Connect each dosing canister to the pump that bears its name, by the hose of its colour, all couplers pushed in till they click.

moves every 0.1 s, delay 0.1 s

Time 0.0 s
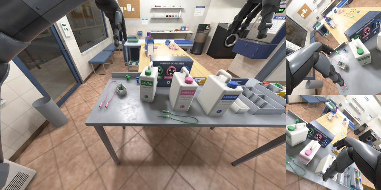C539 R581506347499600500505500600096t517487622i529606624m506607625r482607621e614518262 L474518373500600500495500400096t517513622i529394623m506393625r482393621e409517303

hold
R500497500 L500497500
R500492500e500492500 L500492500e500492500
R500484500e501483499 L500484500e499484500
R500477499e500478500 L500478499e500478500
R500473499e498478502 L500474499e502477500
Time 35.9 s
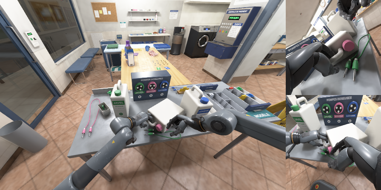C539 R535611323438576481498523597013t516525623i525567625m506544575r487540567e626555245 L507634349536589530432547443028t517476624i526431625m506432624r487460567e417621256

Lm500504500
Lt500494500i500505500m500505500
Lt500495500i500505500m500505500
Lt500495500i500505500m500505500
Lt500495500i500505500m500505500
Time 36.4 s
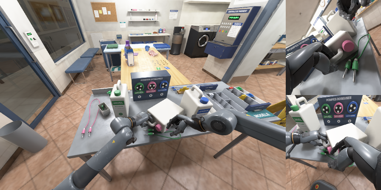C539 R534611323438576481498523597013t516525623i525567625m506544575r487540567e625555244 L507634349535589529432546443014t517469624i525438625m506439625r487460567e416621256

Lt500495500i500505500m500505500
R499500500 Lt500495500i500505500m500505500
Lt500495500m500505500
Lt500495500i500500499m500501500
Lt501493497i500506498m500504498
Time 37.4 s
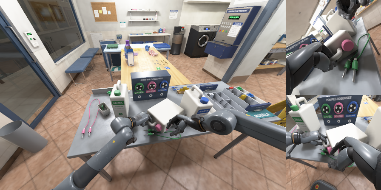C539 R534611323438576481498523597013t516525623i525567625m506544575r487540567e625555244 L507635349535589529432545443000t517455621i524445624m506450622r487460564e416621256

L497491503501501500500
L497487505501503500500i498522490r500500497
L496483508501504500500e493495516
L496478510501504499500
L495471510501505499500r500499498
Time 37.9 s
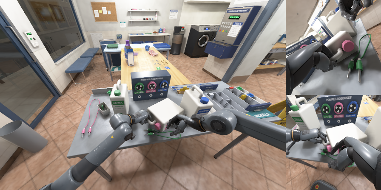C539 R534611323438576481498523597014t516525623i525567625m506544575r487540567e625555244 L506631351536590526428545446000t517456621i524445624m506450623r487460559e414619261

L495467511501506499500
L494466513501507499500t506466479i498521490m500516490r500499498
L494467514502508499500
L495465514502508499500
L496465514501508499500m500515490r500499499
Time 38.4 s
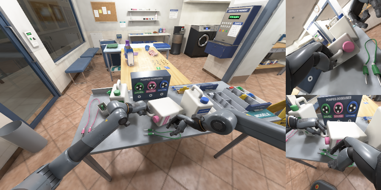C539 R534611323438576481498523597014t516525623i525567625m506544575r487540567e625555244 L504619358538590522422544455000t517455621i524444624m506451622r487458557e409612273

L498464514502509498500
L499463514502509498500
L500464513502509498500
L501464513502510498500
L503464513501510498500
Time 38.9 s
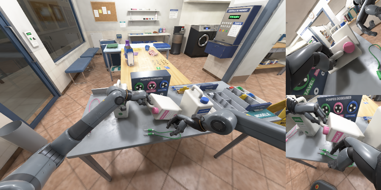C539 R534611323438576481498523597014t516525623i525567625m506544575r487540567e625555244 L505606366541590515416544468000t517454621i524444624m506452622r486457556e408602287

L506465511501510498500
L507466509502510498500
L507469506502509498500
L507472504501508498500
L506475502501507498500
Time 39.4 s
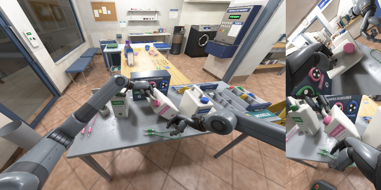C539 R534611323438576481498523597014t516525623i525567625m506544575r487540567e625555243 L509595372543590508412544483000t518453620i524444624m506454621r486457556e414593299

L505477501501506498500
L503481499501504498500
L500484498
hold
hold
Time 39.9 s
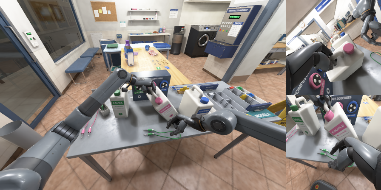C539 R534611323438576481498523597014t516525623i525567625m506544575r487540567e625555243 L512592373543590505411544488000t518453620i524443624m506456620r486457556e418589304

hold
L502486499501501500500
L507485500501500502500
L511485501501499503500
L512485502500499504500
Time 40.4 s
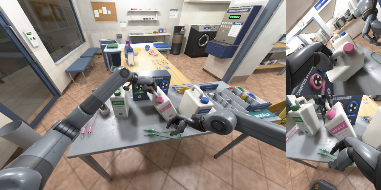C539 R534611323438576481498523597014t516525623i525567625m506544575r487540567e625555244 L515590374539592505409540486000t518453620i524443624m506456620r486457556e421586307

L515485503500499506500
L518486503500499507500
L521487504499498508500
L524488505499497509500
L526489506499497510500
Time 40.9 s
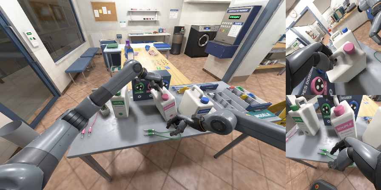C539 R534611323438576481498523597014t516525623i525567625m506544575r487540567e625555244 L525588378524597504405524481000t518452620i524443624m506456620r486457556e432576314

L526490506499498510500
L525491505499498509500
L523491504499498508500
L520491502499498507500
L517490502500498506500
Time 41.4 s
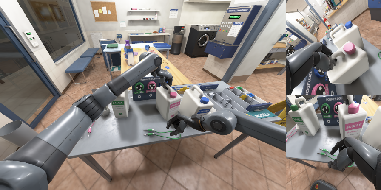C539 R534611323438576481498523597014t516525623i525567625m506544575r487540567e625555243 L537588383505600500403505475000t518452620i524443624m506455620r486457556e449564318

L515490501500499505500
L513489501501499504500
L511489500501499502500
L509489499501499501500
hold
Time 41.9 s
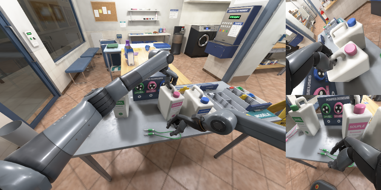C539 R534611323438576481498523597014t516525623i525567625m506544575r487540567e625555244 L542588385497600498404497473000t517452620i524444624m506454620r486457556e459558318

L504490498501500500500
hold
hold
L501496498t504477487i499517493m500508495
L500499499t501492496i500506498m500503498
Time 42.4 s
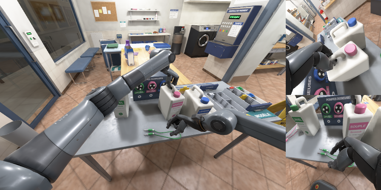C539 R534611323438576481498523597014t516525623i525567625m506544575r487540567e626555244 L543588385496600498404496473000t517452620i524444624m506454620r486457556e462557317

L500499499t500501500i500499500m500499500
Lt500501500i500499500m500499500
Lt499502500i500499500m500498500
Lt499502500i500498499m500497500
Lt499508501i500495500m500490502r500501502
L500495498t498520503i501490500m500479504r500501505
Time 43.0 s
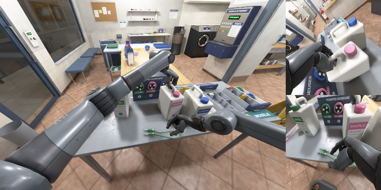C539 R534611323438576481498523597014t516525623i525567625m506544575r487540567e626555244 L543588386497600499404497473000t518453619i525441624m506453619r486457556e462557318

L500486499t498526504i501485501m500474505r500501505
L499477500t499524503i502483500m500477503r500501505
L499469500i501489500r500501505
L499467500t500508500r500501505
L500470499
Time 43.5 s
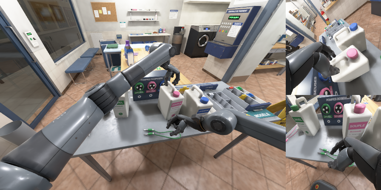C539 R534611323438576481498523597014t516525623i525567625m506544575r487540567e625555244 L542579386497600499404497473043t517482624i526422625m506423624r487459563e463552318

L500478499
L500489500
hold
hold
hold
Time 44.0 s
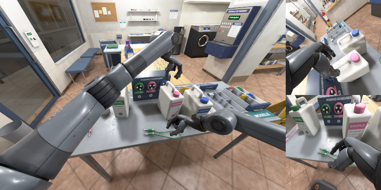C539 R534611323438576481498523597014t516525623i525567625m506544575r487540567e625555245 L543569386497600499404496473048t516485623i526421625m506421624r487460567e465546317

hold
Lt507497501i501493500m500494500r500504502
Lt519483500i501492500m500491500r500500508
Lt519472496r500498510
Lt516461485r500497510
Lt510461477r500496510
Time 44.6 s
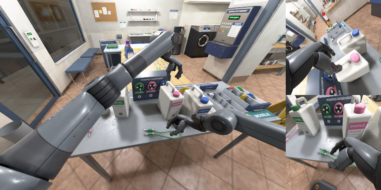C539 R534611323438576481498523597014t516525623i525567625m506544575r487540567e625555244 L543569386497600499404496473036t535465622i527413625m506413624r487460575e465546317

Lt505465472r500495510
Lt501473474r500494510
Lt501484482r500493510
Lt502492490r499492509
Lt504497495r499491509
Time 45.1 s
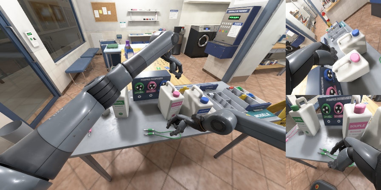C539 R534611323438576481498523597014t516525623i525567625m506544575r487540567e625555244 L543569386497600499404496473000t543420587i527413625m506412624r487452591e465546317

Lt504498497r499490508
Lt504499497r499489508
R499501501 L498499500500499500500t504499497r499488507
R493507505501502500500 L487496503500494500500t504499497r499490506
R486515511501505500500 L474493508500488499500t504498497r499492505
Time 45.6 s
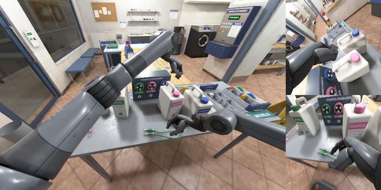C539 R534611323438576481498523597014t516525623i525567625m506544575r487540567e625556245 L542569386497600499404496472000t549417582i527413625m506412624r486437603e465546317

R479523516501507500500 L462491511499483499500t503498496r500495504e462508508
R476529519501508499500 L453490513499478500500t503498496r500496504
R476530518501508499500 L446491514500474500500t503498496r500496504
R478527516500507500500 L442494514500472501500t503498496r500496504
R486523510500505500500 L440499512500471503500t502498496r500496504
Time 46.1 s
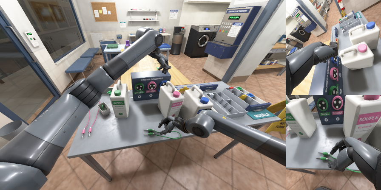C539 R524624332436577489510522597014t516525623i525567625m506544575r487540567e621574256 L521565392498600498420497440000t554414576i527413625m506412624r485427611e445551320

R494519504 L439504510501471503500t502498495r500496503
R499511500 L438507508501472502500t502498495r500496503
R500504499 L438506508501472501500t502498495r500495503e463507490
R500501500 L438503509501472500500r500495503e467504489
L438504509501473498500r500495503e470505489
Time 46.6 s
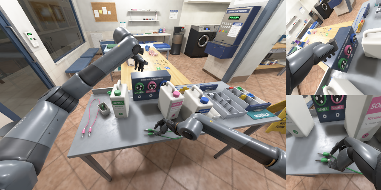C539 R520632335436576492514522597014t516525623i525567625m506544575r487540567e617582259 L483567398496600498468497405000t558411568i527413625m506412624r484420617e419557316

L446514508502476498500r500495502
L456526506502481498500r500495502
L475541503501489499500r500496502
L492551500r500497501
L501550498
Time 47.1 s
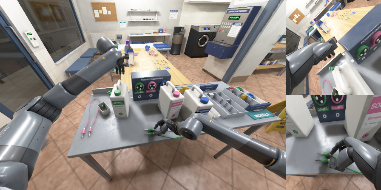C539 R520632335436577492514522597014t516525623i525567625m506544575r487540567e617582259 L461581402500600500502500400000t558410567i527413625m506412624r484412621e409567310

L502542497
L501530496
L500521496e496507495
L500511498
hold
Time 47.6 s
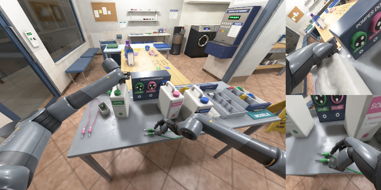C539 R520632335436577492514522597014t516525623i525567625m506544575r487540567e617582259 L461599400500600500501500400000t558410567i527413625m506412624r484411621e406573306

hold
hold
R493503499500502500500
R487506499500503500500
R484509499
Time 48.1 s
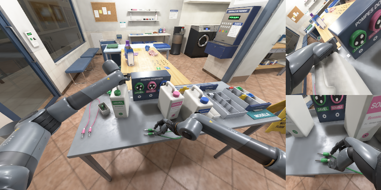C539 R518634335436576493516522596014t516525623i525567625m506544575r487540567e615585260 L461599400500600500501500400000t559410567i527413625m506412624r484411621e406573307

R486511500500502500500
R490513500
R494513499500501500500
R496511499
R498509499
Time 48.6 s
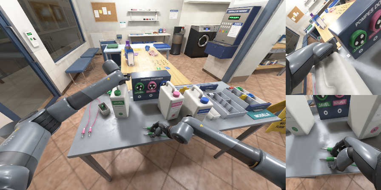C539 R512639335436576495518522596013t517525623i525566625m506544575r487540567e612590262 L461599400500600500501500400000t558410567i527413625m506412624r484411621e406573307

hold
R499509499i500503500
Ri500504501
hold
hold
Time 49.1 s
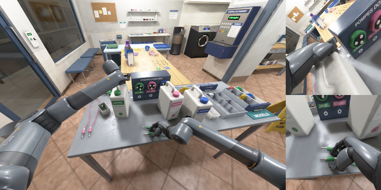C539 R512640336435576496518520596012t516525623i525565624m506544575r487540567e611591262 L461599400500600500501500400000t558410567i527413625m506412624r484411621e406573307

Ri500505501
R499507498i500506502
R500505497
R500504496i500506502
Ri500506501
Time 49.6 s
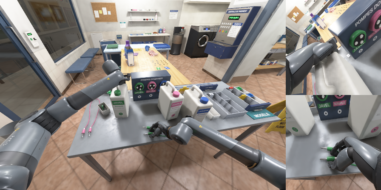C539 R512639335436576496518520596013t516525623i525566625m506544575r487540567e612590261 L461599400500600500501500400000t558410567i527413625m506412624r484411621e406573307

hold
hold
hold
Rt500501500i500503501
Rt500505500i499496500
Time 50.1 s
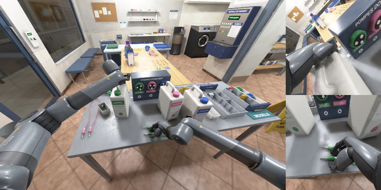C539 R512639335435576496518521596014t516525623i525568625m506544575r487541567e612590261 L461599400500600500501500400000t558410567i527413625m506412624r484411621e406573307

hold
Ri499495500
Rt500503500i499495500
Rt500503500i499495500 L500500500
Rt500503500i499495500
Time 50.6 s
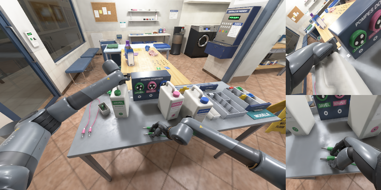C539 R512639335435576496518521596007t517530623i525563625m506544575r487540567e612590261 L461599400500600500501500400000t559410567i527413625m506412624r484411621e406573307

Rt500503500i499495500
Rt501501500i500498499
Rt501506499i500493498m500500498r500500499
Rt501510497i499489496m500500497r500500497
Rt501512497i499488496
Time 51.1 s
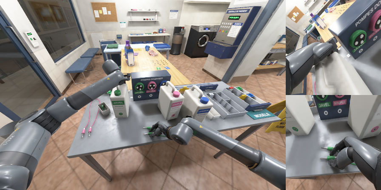C539 R512639335436576496518521596003t517532624i525559625m506544575r487540567e612590261 L461599400500600500501500400000t558410567i527413625m506412624r484411621e406573307

Rm500500497r500500497
R499502498m500500497r500500497
R497500498m500500497r500500497
R494496498m500500497r500500497
R492492499500500500500
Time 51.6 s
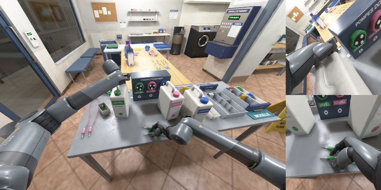C539 R511639334436577495518522596002t515533623i525558625m506544569r487541562e611591262 L461599400500600500501500400000t558410567i527413625m506412624r484411621e406573307

R493488500t502508498i499491497m500500497r500500497
R497486500t502505499i499495499m500500497
R500485500m500501498r500501499
R501485500
R500490500m500500501r500501501
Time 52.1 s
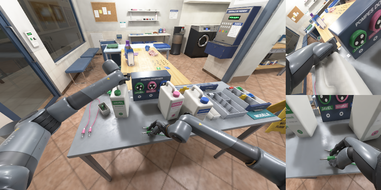C539 R509633334436577495518521596002t515532624i525559625m506544566r487541558e611590264 L461599400500600500501500400000t558410567i527413625m506412624r484411621e406573307

R500496500
R500499500
hold
Rm500500501r500500501
R499494500498503500500t502510497i499490496r500499500
R498486501495506501500t502511497i499489496m500500499r500500499
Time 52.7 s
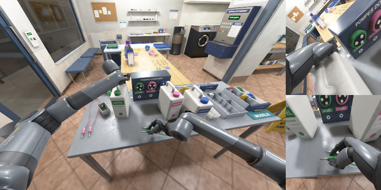C539 R509630334436576495519522596002t515532624i525559625m506544567r487542560e611589265 L461599400500600500501500400000t558410567i527413625m506412624r484411621e406573306

R497485502491510501500t502512497i499488496m500500497r500501498
R496490503487514502500r500501498
R494493505486517503500m500501498r500501498
R493496505485519504500t503513496i499487495
R490498505485519504500t504516495i499484494
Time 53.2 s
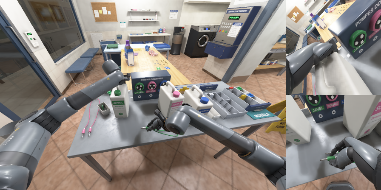C539 R507624335432573495537540584002t515533624i524558625m506544564r487542558e607591270 L461599400500600500501500400000t559410567i527413625m506412624r484411621e406573306

R488499507485519504500t504518494i498482492e477515516
R483499509486520504500t505520493i499480491
R476499511488522502500t505522492i498478490
R470499512490522501500t506524491i498477489
R467499510491523502500
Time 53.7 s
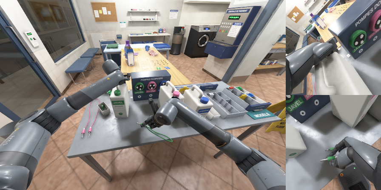C539 R497623341426567506561563547000t513534623i524557625m506545564r486543557e589598284 L461599400500600500501500400000t558410567i527413625m506412624r484411621e406573307

R468498507491523503500
R470498504492523505500t508523492
R472498503494523507500e472501512
R473498502495523508500e477497511
R474499502495523509500t509519493i499481491m500500499e480496510
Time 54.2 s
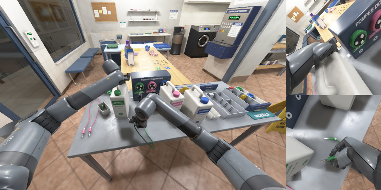C539 R480622345427563528567574508000t512535623i524557625m506545564r486543557e571600292 L461599400500600500501500400000t558410567i527413625m506412624r484411621e406573307

R475500501496523510500t509516495i499483493r500500499e479501505
R475502500497522510500t508510497i499489495e481502503
R475503501498522510500t507511497i499489496e482501503
R478505502499520510500e484500503
R481508501500517509500t503512497e488499503
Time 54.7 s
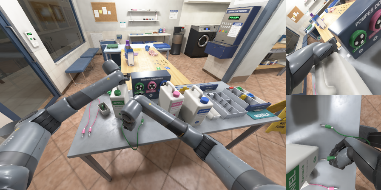C539 R466623347434552554549585478002t516533624i524558625m506545563r486543556e561600295 L461599400500600500501500400000t558410567i527413625m506412624r484411621e406573307

R486511502500513506500i499487495e493496504
R491513503500508504500e497494505
R496510502500504503500i499488495e500496504
R499504501
R500501500500500500500
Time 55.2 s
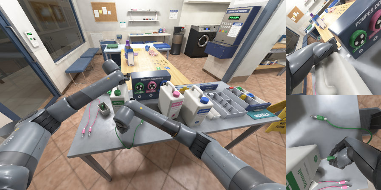C539 R461628348440546565536588470002t516533624i524558625m506545563r486543556e559598297 L461599400500600500501500400000t558410567i527413625m506412624r484411621e407573306

hold
hold
R501502503501498500500
R502503507501497500500
R502503507
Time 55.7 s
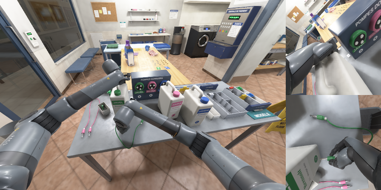C539 R461628349440546565536589471002t516533624i524558625m506545563r486543556e559598297 L461599400500600500501500400000t559410567i527413625m506412624r484411621e407573307

R501501506500499500500
R500500504
hold
hold
hold
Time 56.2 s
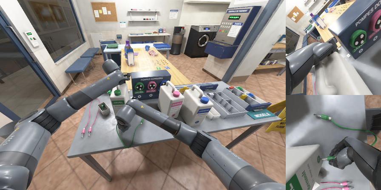C539 R461629352438546564537589472002t516533624i524558625m506545563r486543556e559597297 L461599400500600500501500400000t558410567i527413625m506412624r484411621e407573307

R500500501499498500500
R500499503498497500500
R501499505
R500500506
R500500505
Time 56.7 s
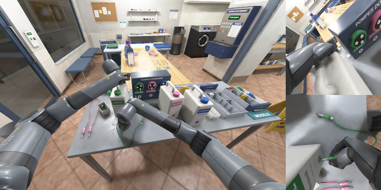C539 R461629353437547562538588472002t516533624i524558625m506545563r486543556e559597298 L461599400500600500501500400000t558410567i527413625m506412624r484411621e406573307

R500499504
R500499504 L500500498
R499500504 L500500497
R499500504 L500501496
R500500503 L500502496
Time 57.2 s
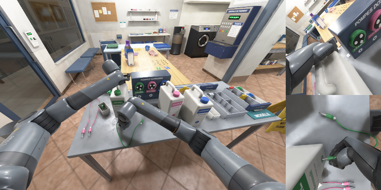C539 R461629355437547561538588472002t515533624i524558625m506545563r486543556e558596298 L461599399500600500501500400000t558410567i527413625m506412624r484411621e406573306

R500500503t503514496i499486495 L500502497
Rt503517495i498484494
Rt504519493i499482492
Rt504520493i498479491
Rt505522492i498477489
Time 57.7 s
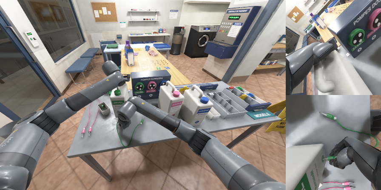C539 R461629356437547561538588472001t514534623i524558625m506545563r486543556e558596299 L461599398500600500501500400000t558410567i527413625m506412624r484411621e405574306

Rt506523491i498476488
Rt507530487i497469483 L500500500
Rt507531486i497468482 L500501498
R499500503t508531485 L500503496
R499499506 L500503496
